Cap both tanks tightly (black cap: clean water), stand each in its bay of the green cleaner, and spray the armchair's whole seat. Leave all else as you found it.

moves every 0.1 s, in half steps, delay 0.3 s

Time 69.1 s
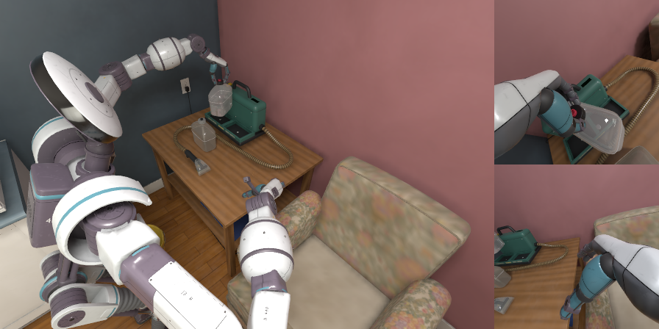C543 R517700429463571561586501551119t522486652i530630653m506631654e508648268 L461669618500600498412499453035t523472653i530418654m506414654e344631546

Re501494502 L475560578503452501500e535512501
L476558576504454503500e543514499
L478548567504458503500e547512499
L482538554504466503500e545514498
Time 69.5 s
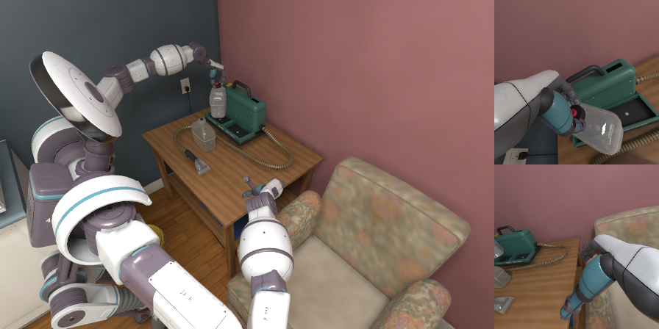C543 R517700429463571561586501551119t522486652i530630653m506631654e508648268 L455683635500600498434498425035t523471653i530418654m506414654e348635546

L488524536505476502500e531510498
L495510519504486503500e520506495
L498500505e512502498
Lt501465488e506496499
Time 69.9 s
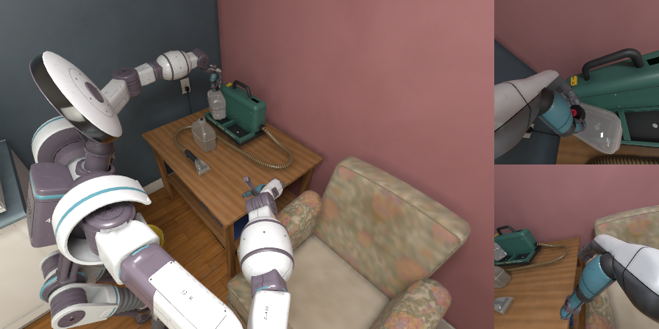C543 R517700429463571561586501551119t522486652i530630653m506631654e508647268 L450696651500600498461498408035t523471653i530418654m506414654e359639546

hold
hold
hold
hold
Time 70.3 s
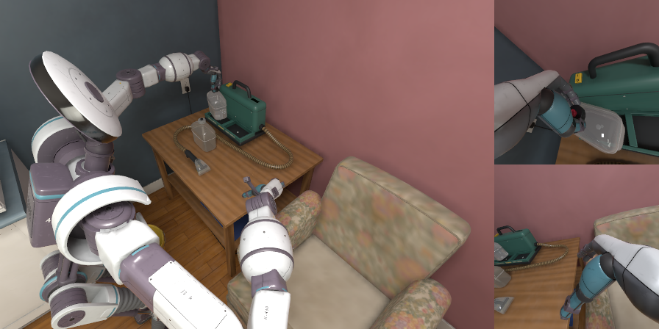C543 R517700429463571561586502551119t522486652i530630653m506631654e508647268 L449698653499600499465499406035t523471653i530418654m506414654e360639546

hold
R500498496 L500488496
R499498494 L501486493
hold
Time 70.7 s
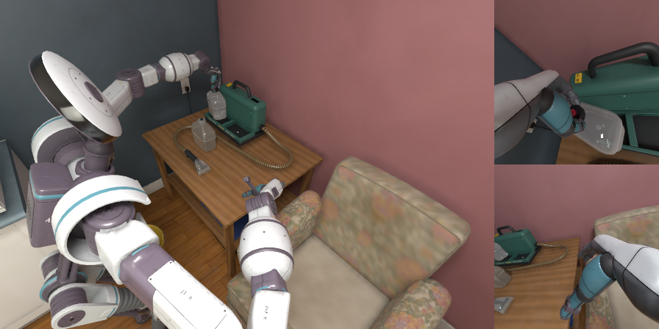C543 R517700429463571561586501551119t522486652i530630653m506631654e508647268 L449698653499600499465499406035t522471653i530418654m506413654e360639546

hold
hold
hold
hold
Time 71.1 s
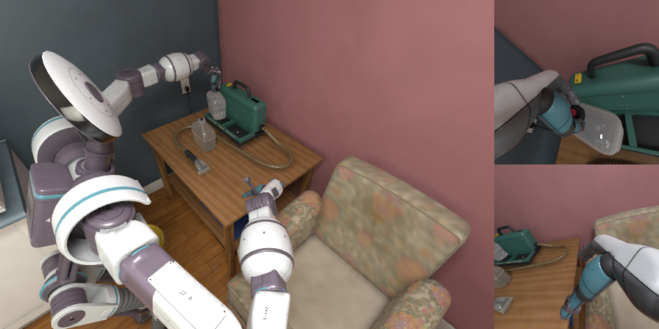C543 R517700428463571561586501551119t522486652i530630653m506631654e508647268 L450697652499600500465499406035t522471653i530418654m506413654e360639546

hold
L499488498
hold
hold
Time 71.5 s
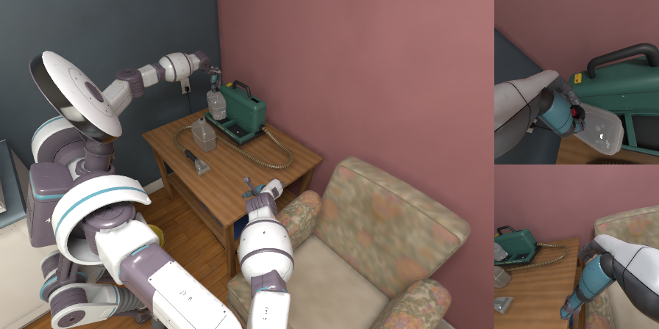C543 R517700428463571561586501551119t522486652i530630653m506631654e508647268 L450698653499600499465499406035t522471653i530418654m506413654e360639546

L502492499500494500500
L504492500502488499500
L507496501503482501500
L510496501503478501500
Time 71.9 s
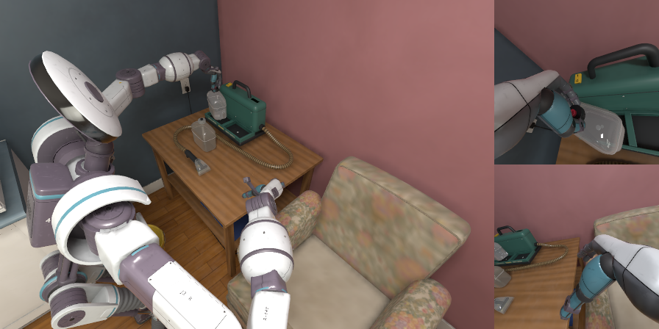C543 R517700428463571561586501551119t522486652i530630653m506631654e508647268 L450697653499600499465499406035t522471653i530418654m506413654e360639546

L513498502501474502500
L512500505501474502500
L511504503503478501500e539496496
L508508502503482501500e528500493
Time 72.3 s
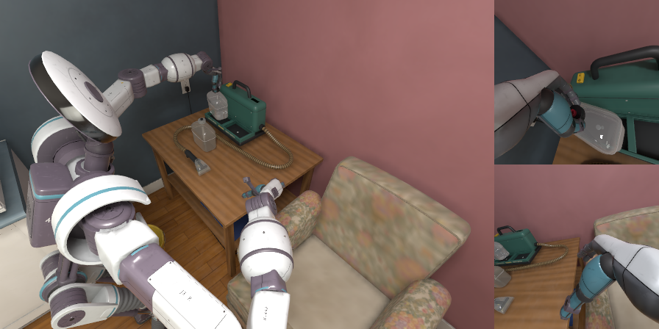C543 R517700428463571561586501551119t522486652i530630653m506631654e508647268 L451698653500600500476500403035t522471653i530418654m506413654e363639545

L503518501503488501500e521506497
L499530498501494502500e512516498
L499532498e508516498
L501524497e503516498
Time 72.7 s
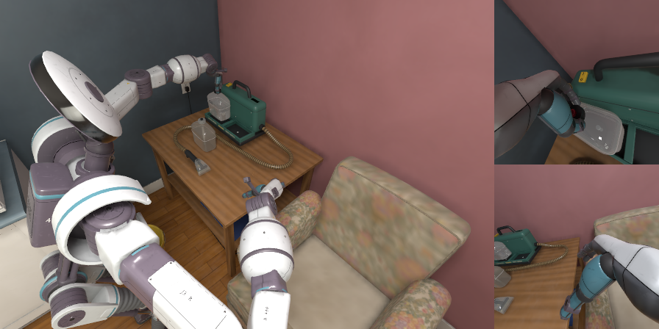C543 R517700428463571561586501551119t522486652i530630653m506631654e508647268 L454701655500600501492501400035t522471653i530418654m506413654e371639544

L501510497e502506499
L498500497
L498494497
hold
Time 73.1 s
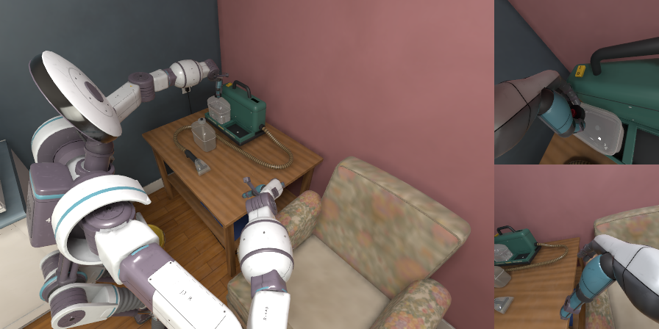C543 R517700428463571561586502551119t522486652i530630653m506631654e508647268 L454710655499600501495501400035t521471653i530418654m506413654e373644544

hold
L499500498t502469491i499518494
Lt501486497i499508498m500506498
Lt500501500i500500501m500500501
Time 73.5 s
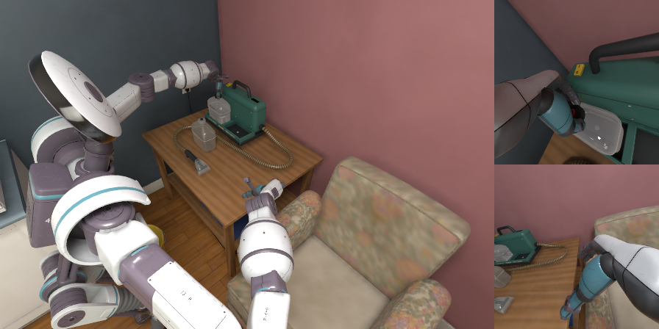C543 R517700428463571561586501551119t522486652i530630653m506631654e508647268 L454710655499600501495501400035t522471653i530418654m506413654e373644544

Li500499500m500499500
hold
Lt500500499i500500499m500500499
Lt500502500i500499500m500499500
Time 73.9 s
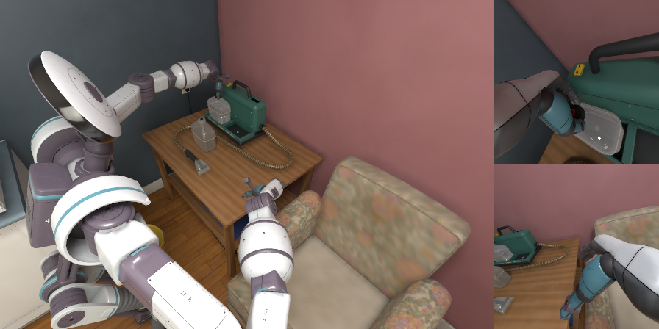C543 R517700428463571561586501551119t522486652i530630653m506631654e508647268 L454710655499600501495501400037t522472653i530416654m506412655e373644544

Lt500506500i500495500m501495500
Lt500508500i499490500m501491500
Lt500508500i499485500m500489500
Lt500507500i500489500m499492500
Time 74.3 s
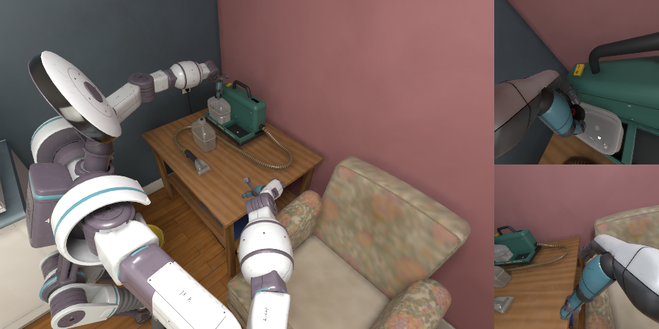C543 R517700428463571561586501551119t522486652i530630653m506631654e508647268 L454710655499600501495501400042t522474653i530414654m506410655e373644544

Li500495500m499497499
hold
Lm500501500
hold
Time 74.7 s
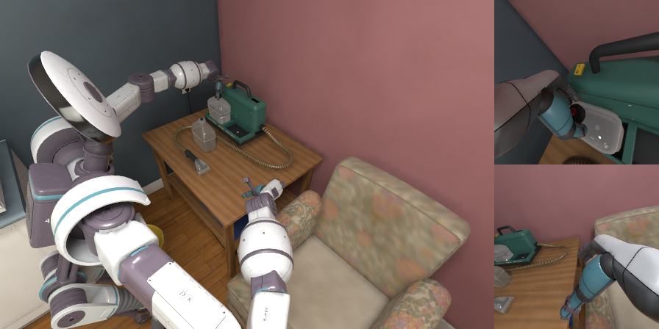C543 R517700428463571561586501551119t522486652i530630653m506631654e508647268 L453710655499600501495501400064t521484653i530399654m506398655e373644544

hold
L500498500
hold
L500496500
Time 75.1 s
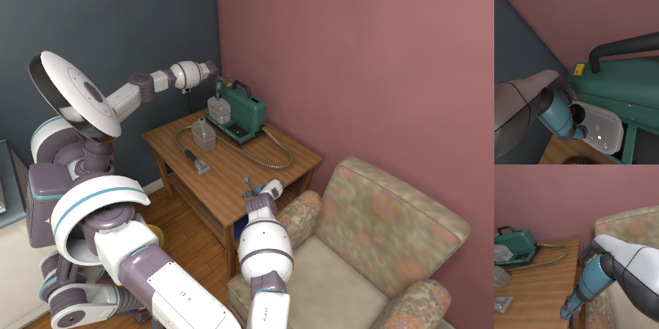C543 R517700428463571561586501551119t522486652i530630653m506631654e508647268 L454710654499600501495501400065t522485653i530399654m506399654e373644544

L500484500
L500464500
L500444500
L500432500e498464501
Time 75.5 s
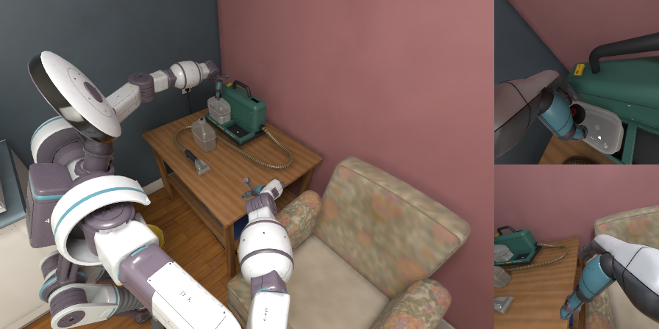C543 R517700428463571561586501551119t522486652i530630653m506631654e508647268 L454710654499600501495501400065t522485653i530399654m506399654e373644544

L500444500
L502464499
L500488500
hold
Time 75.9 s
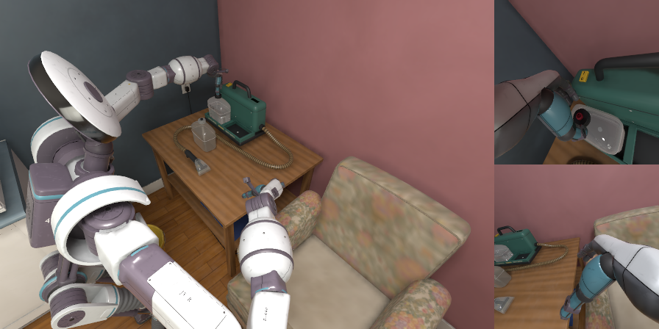C543 R517700428463570561586501551119t522486652i530630653m506631654e508647268 L453698655499600501495501400065t522485653i530399654m506399654e372637544

L499500503
hold
hold
L497502486
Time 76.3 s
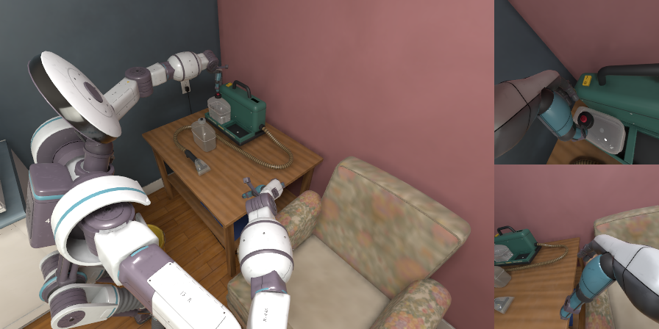C543 R517700428463571561586501551119t522486652i530630653m506631654e508647268 L453695655499600501495501400065t522485653i530399654m506399654e372637544

L489506467500498500500
L476512440500496500500
L467516417499496498500
L461520398499496498500e389490507
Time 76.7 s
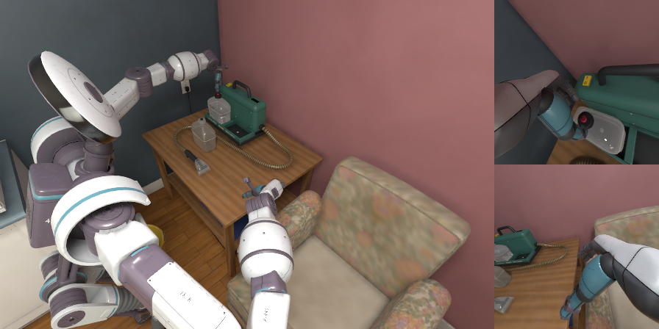C543 R517700428463570561586501551119t522486652i530630653m506631654e508647268 L454695654499600501495501400065t522485653i530399654m506399654e371637544

L458522386497494499500
L457524379496494500500
L455526376496494500500
L455526379496494500500e419504491
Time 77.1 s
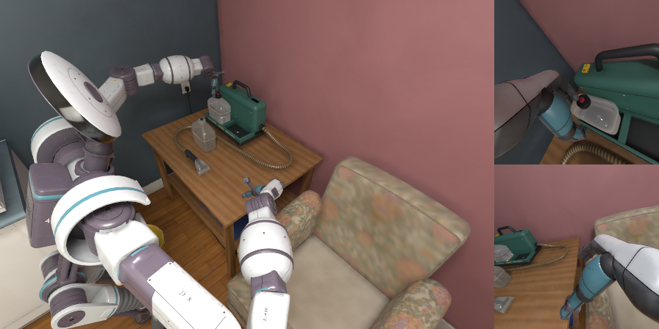C543 R517700428463570561586501551119t522486652i530630653m506631654e508647268 L446699635499600503498503400065t522485653i530399654m506399654e345635546

L457524384496494500500e432504490
L462520395496494500500e444506490
L470518414496494500500e458504491
L480512440
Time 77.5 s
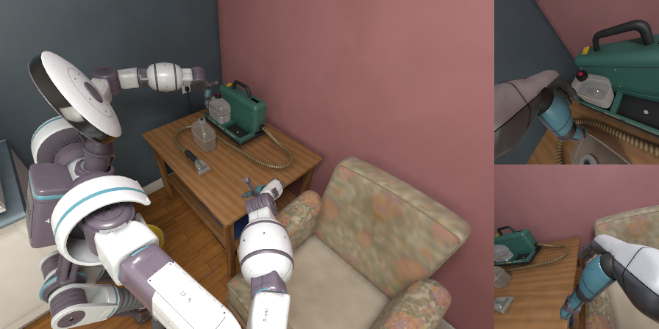C543 R517700428463570561586501551119t522486652i530630653m506631654e508647268 L437704610500600502503502400065t522485653i530399654m506399654e327636544

L490506466
L494508485
hold
L499500498
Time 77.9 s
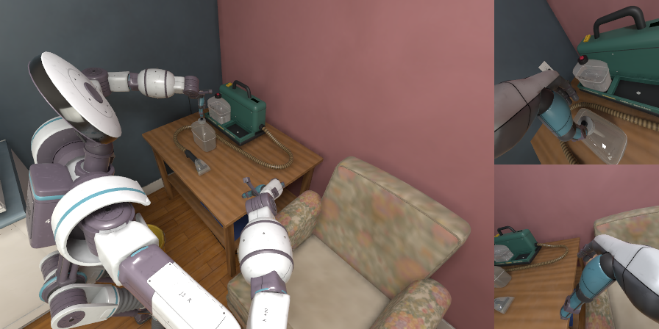C543 R517700428463570561586501551119t522486652i530630653m506631654e508647268 L432707595501600502506502400065t522485653i530399654m506399654e320637543

hold
hold
hold
hold
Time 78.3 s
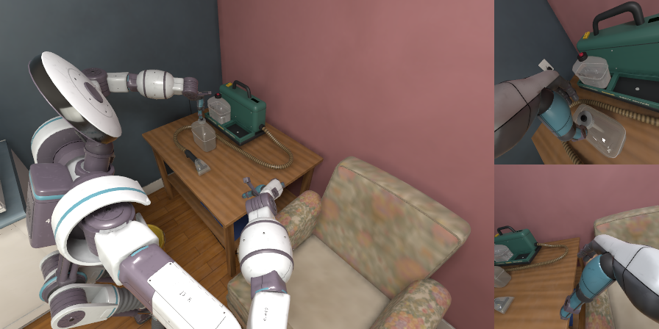C543 R517700428463571561586501551119t522486652i530630653m506631654e508647268 L431708593500600501506500400065t522485653i530399654m506399654e320637543

L499502503
L499504503
hold
hold
hold
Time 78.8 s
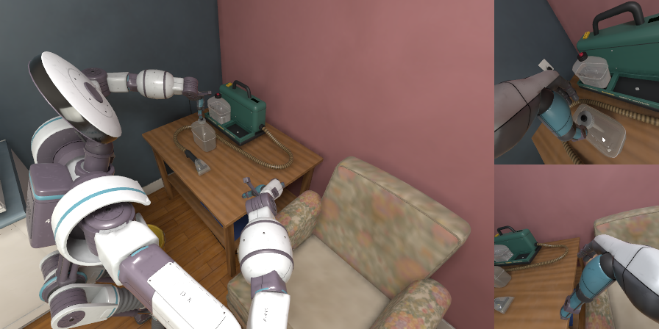C543 R517700428463571561586501551119t522486652i530630653m506631654e508647268 L431708593500600500506500400065t522485653i530399654m506399654e320637543

L503514501498498501500
L503530501
L503542501
L502544499
L502536499
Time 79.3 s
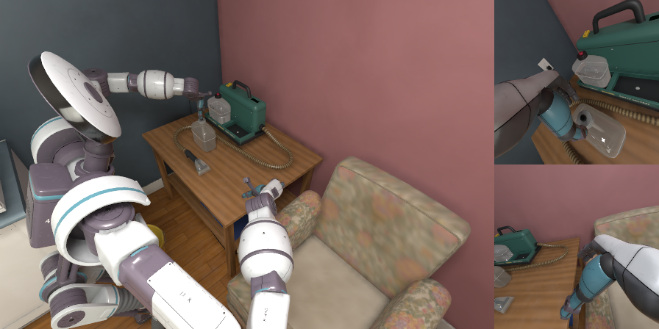C543 R517700428463571561586501551119t522486652i530630653m506631654e508647268 L432711593500600500507500400065t522485653i530399654m506399654e321638543

L499530498
L500518500
L500510500
L500504500
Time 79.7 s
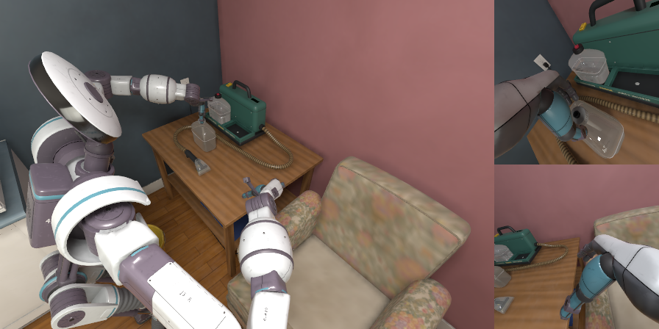C543 R517700428463571561586501551119t522486652i530630653m506631654e508647268 L432718593500600499507499400065t522485653i530399654m506399654e322640543

hold
hold
hold
Rt500504501i500492501m500496500 Lt500496500i500504500m500503500
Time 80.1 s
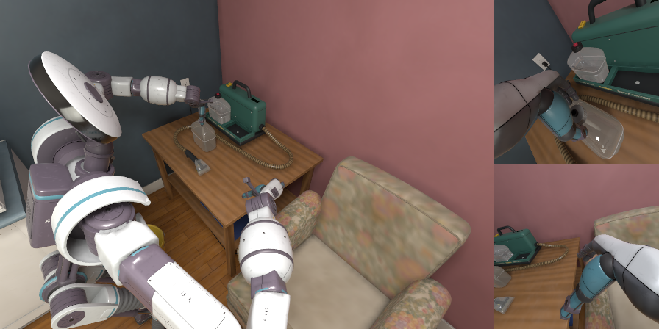C543 R517700428463571561586501551119t522486652i530630653m506631654e508647268 L432720593500600500507500400065t522485653i530399654m506399654e322641543

Rt500507501i500489501m500492500 Lt500494500i500505500m500505500
Rt500510501i500488500m500490500 Li500505500m500505500
Rt500511500i500490500m500489500 Lt500496500i500505500m500505500
Rt500509500i500490500m500489500 Lt500497500i500505500m500505500
Ri500490500m500489500 Lt500497500i500504500m500505500
Rt499503498i500494500m500490500 Lt500497500i500504500m500505500
